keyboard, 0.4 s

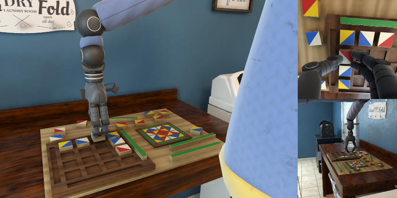R -181 337 725, 0 100 0, 45 0 -89, 19, tips 0 -22 176, 15 20 178, -15 19 178. Base. Camera 1310, 0 29 96, 100 -1 0

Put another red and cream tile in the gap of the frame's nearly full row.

> a1 f10 w1 x15
